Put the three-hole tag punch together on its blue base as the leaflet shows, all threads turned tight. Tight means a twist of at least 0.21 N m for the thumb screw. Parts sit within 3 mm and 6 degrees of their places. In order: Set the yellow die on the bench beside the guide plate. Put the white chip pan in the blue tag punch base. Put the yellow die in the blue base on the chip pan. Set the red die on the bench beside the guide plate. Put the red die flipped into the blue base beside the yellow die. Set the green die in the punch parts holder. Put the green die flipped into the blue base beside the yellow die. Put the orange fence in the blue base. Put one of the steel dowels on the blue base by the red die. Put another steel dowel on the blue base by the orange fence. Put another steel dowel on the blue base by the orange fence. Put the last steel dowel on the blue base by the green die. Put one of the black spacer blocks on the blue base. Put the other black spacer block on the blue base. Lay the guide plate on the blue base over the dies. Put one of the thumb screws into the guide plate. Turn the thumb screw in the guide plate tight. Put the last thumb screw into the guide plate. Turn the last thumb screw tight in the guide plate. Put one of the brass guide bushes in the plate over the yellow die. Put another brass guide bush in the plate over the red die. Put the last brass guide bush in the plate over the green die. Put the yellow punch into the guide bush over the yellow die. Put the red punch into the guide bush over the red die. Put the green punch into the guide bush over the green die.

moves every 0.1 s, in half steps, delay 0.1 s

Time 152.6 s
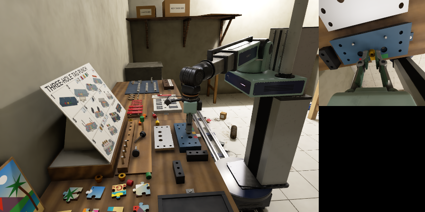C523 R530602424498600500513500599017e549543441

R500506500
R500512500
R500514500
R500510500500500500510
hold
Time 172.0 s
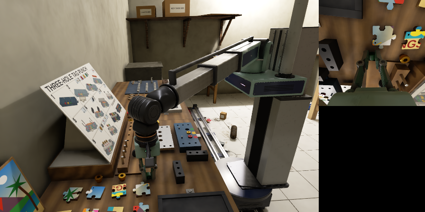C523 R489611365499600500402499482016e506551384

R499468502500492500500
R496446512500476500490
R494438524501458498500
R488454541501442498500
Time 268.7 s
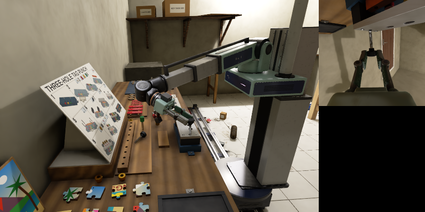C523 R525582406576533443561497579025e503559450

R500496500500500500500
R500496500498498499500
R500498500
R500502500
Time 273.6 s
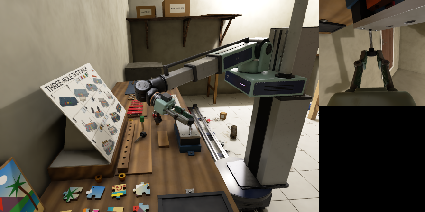C523 R525582406576533444560497580025e503558450

R500506500
hold
hold
R500502500
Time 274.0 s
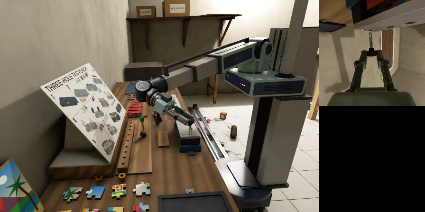C523 R525582406576532444560498580025e503559450

R500498500
R500496500
R500496500503500499500
R500498500
R500502500
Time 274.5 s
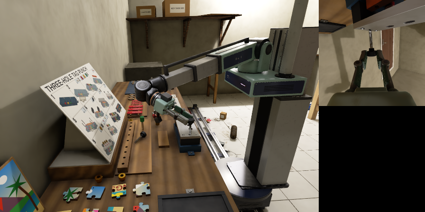C523 R525582406576533444560497580025e503558450

R500506500
R500508500
hold
hold
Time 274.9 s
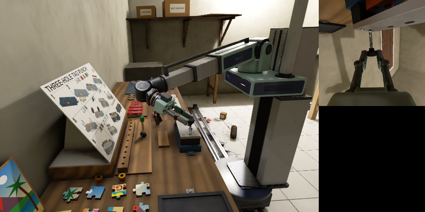C523 R525582406576533444560497580025e503559450

R500500500
R500494500
R500492500
hold
hold
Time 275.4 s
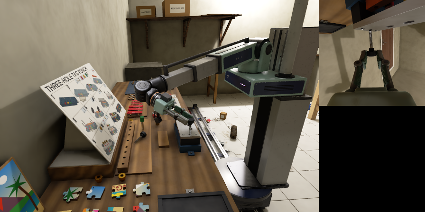C523 R525581406576533444560496580025e503558450

hold
hold
R500500500503500504500
R500502500503500508500
hold
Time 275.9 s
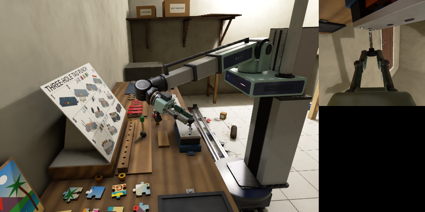C523 R525581406576534444560496580025e503558450

R500506500
R500508500
R500510500
hold
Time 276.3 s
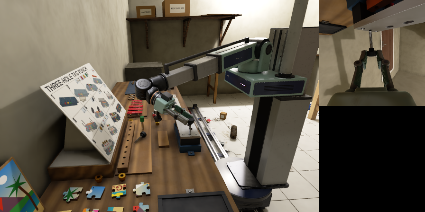C523 R525582406575536445560498580025e504557450

hold
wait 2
R500506500
R500512500
R500520500
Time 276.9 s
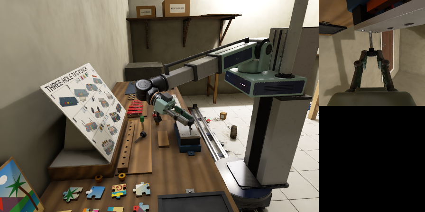C523 R525583406575536445560498580025e504558450

R500524500
R500528500
R500530500
R500532500
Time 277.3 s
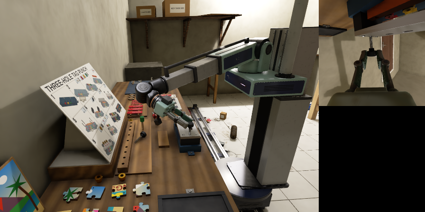C523 R525586406575536445560498580025e504560450

R500530500
R500524500502500501500
R500518500502500501510
R500512500
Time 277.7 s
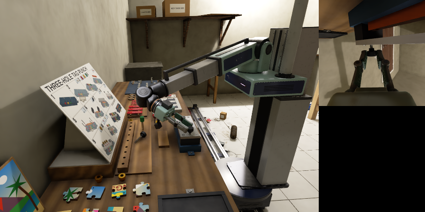C523 R525591406575536445560497580025e504565450

R500506500500500500500
hold
hold
hold
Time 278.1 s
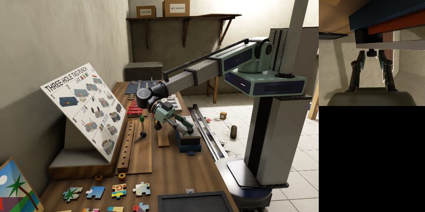C523 R525592406575537445560497580036e504566450

R500482500
R500466500498498504500
R500456500492488520500
R500458500484476541505
R502464501476462560500
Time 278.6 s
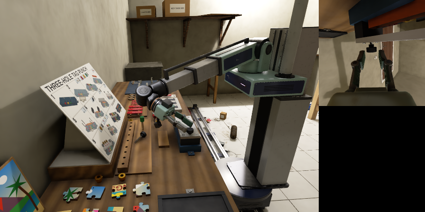C523 R525588406575538445559500581036e504562450

R502470501472452571500
R503474499472444573500
R503478499472440571500
R504484497474438568500
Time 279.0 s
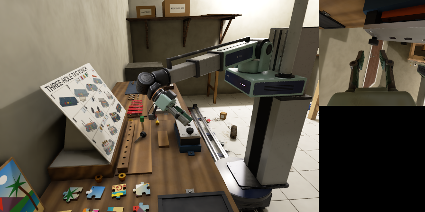C523 R525583407570556455535528589041e507548445

R504488497474438563500
R505490496477438558500
R506494496481436555500
R507498495482434553500
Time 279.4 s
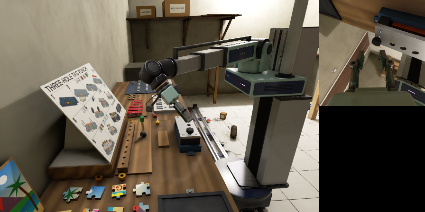C523 R526581406559574468491546588041e513538439

R507502495483432554500
R507506495484428553500
R507508495487424552500
R507512495490418551500
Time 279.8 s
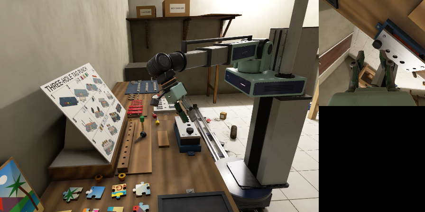C523 R527581405545587479447545572041e521531433

R505514496491414552500
R505518496495408554500
R504520497498406553500
R502522496502406548500
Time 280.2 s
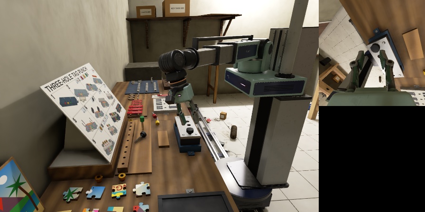C523 R528583405526596490411528537041e531529427

R502526496505412543500
R499532497506436532500
R501538498503460520476
R500530500
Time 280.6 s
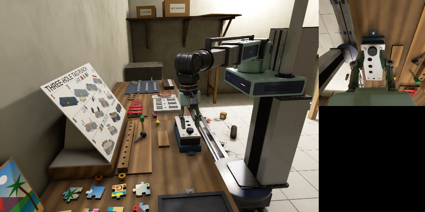C523 R528587404504600499400504492041e543530423

hold
hold
hold
hold
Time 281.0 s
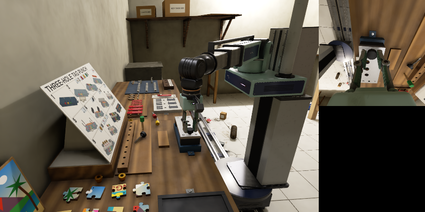C523 R528590404500600500401500484026e545533423

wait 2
R500504500500546500500
R500504500500594500500
R500504500500634500500
R500504500500652500500
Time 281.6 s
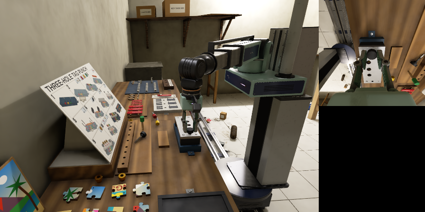C523 R528590404500600500400500501026e545533423

R500504500500658500500
R500504500500660500500
R500504500500660500500
R500504500500660500500
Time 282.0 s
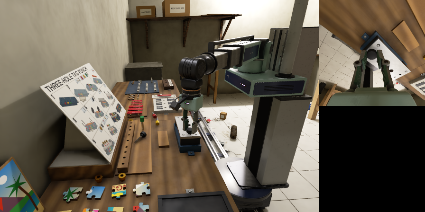C523 R528590404500600500432500574026e545533423

R500504500500660500500
R500504500500660500500
R500504500500660500500
R500504500500658500500
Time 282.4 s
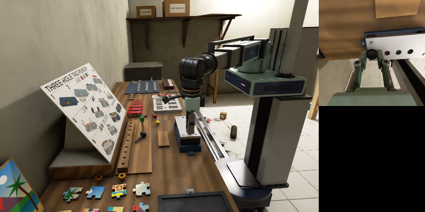C523 R528591404500600500511500599026e545533423

R500504500500658500500
R500504500500660500500
R500504500498660499500
R500504500498660499500
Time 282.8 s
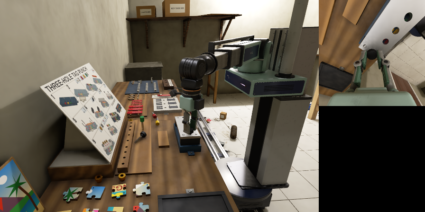C523 R528591404500600500581500558026e545533422

R500504500500660500500
R500504500500652500500
R500504500500614500500
hold
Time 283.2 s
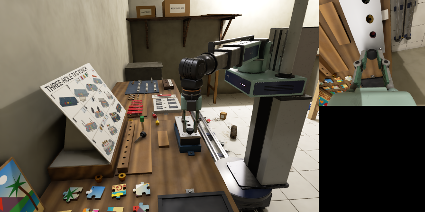C523 R528591404500600500597500478026e545533422

hold
hold
hold
hold
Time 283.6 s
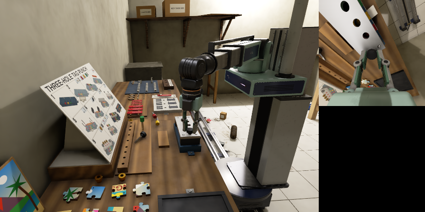C523 R528591404500600500587500451026e545533422

R500504500500502500511
hold
hold
hold
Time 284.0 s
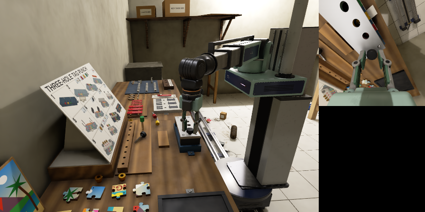C523 R528591404500600500587500451037e545534422

R500500500500492500500
R500500500500450500500
R500500500500402500500
R500500500500364500500
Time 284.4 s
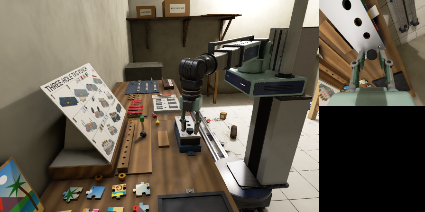C523 R528591404500600500592500462037e545534422

R500500500500344500500
R500500500500336500500
R500500500500334500500
R500500500500334500500
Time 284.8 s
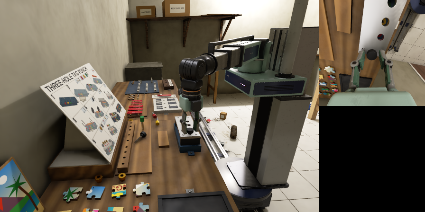C523 R528591404500600500591500541037e545534423

R500500500500334500500
R500500500500334500500
R500500500500334500500
R500500500500334500500
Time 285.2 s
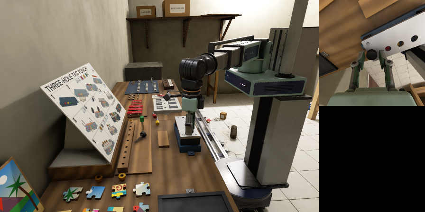C523 R528591404500600500525500597037e545534423

R500500500500332500500
R500500500502332501500
R500500500502332501500
R500500500502334501500
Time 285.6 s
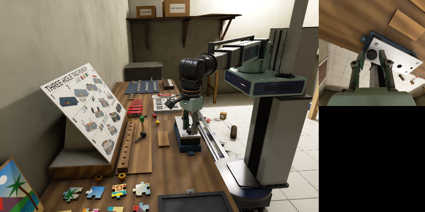C523 R528591404500600500439500579037e545534423

R500500500500334500500
R500500500500334500500
R500500500500334500500
R500500500500334500500
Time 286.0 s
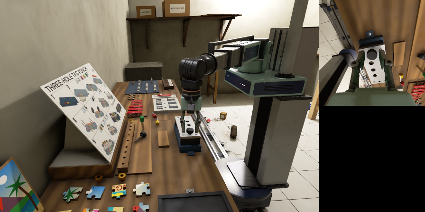C523 R528591404500600500400500502037e545534423

R500500500500334500500
R500500500500332500500
R500500500500332500500
R500500500500332500500
